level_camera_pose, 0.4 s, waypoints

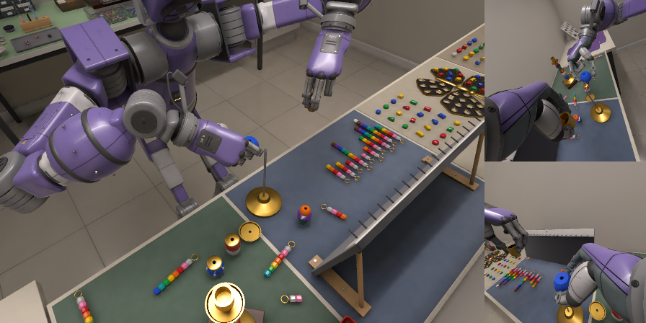R 0 432 441, 47 71 53, 75 0 -66, 23, tips 15 20 124, 15 71 126, 6 45 63, -10 42 56. L 144 380 532, 0 100 0, 36 0 93, 22, tips 15 -28 124, 24 -64 125, 6 -64 125, -11 -43 56. Base. Camera 666, -2 74 68, 100 3 0
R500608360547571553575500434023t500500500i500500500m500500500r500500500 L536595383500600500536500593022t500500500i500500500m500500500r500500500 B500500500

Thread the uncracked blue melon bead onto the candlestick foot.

R509608364547570554575500434008t501512498i501488498 L536595383500600500536500593007t501490498i499505499m501505498
